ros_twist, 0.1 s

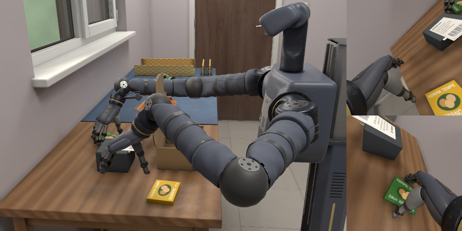R 706 -158 798, 0 0 -100, 48 88 0, 96, tips 15 -12 123, 21 106 124, 4 106 125, -13 107 122, -28 104 102. L 533 260 892, 0 0 -100, -99 12 0, 96, tips 15 12 123, 21 -106 124, 4 -106 125, -13 -107 122, -28 -104 103. Base. Camera 294 1116 1368, 11 -93 -34, -99 -11 -1

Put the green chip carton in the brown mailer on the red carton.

right_twist: {linear: {x: 0.001, y: -0.001, z: -0.003}, angular: {x: 0.00, y: 0.00, z: 0.00}}
right_gripper: {position: 0.096}
right_thumb: {thumb_x: 0.001, thumb_y: 0.020, thumb_z: 0.005}
right_index: {index_x: 0.000, index_y: -0.020, index_z: 0.005}
right_middle: {middle_x: 0.000, middle_y: -0.020, middle_z: 0.000}
right_ring: {ring_x: 0.000, ring_y: -0.020, ring_z: 0.000}
right_little: {little_x: 0.000, little_y: -0.015, little_z: 0.010}
left_twist: {linear: {x: 0.000, y: 0.000, z: 0.000}, angular: {x: 0.00, y: 0.00, z: 0.00}}
left_gripper: {position: 0.096}
left_thumb: {thumb_x: 0.000, thumb_y: 0.000, thumb_z: 0.000}
left_index: {index_x: 0.000, index_y: 0.000, index_z: 0.000}
left_middle: {middle_x: 0.000, middle_y: 0.000, middle_z: 0.000}
left_ring: {ring_x: 0.000, ring_y: 0.000, ring_z: 0.000}
left_little: {little_x: 0.000, little_y: 0.000, little_z: 0.000}
cmd_vel: {linear: {x: 0.000, y: 0.000}, angular: {z: 0.00}}
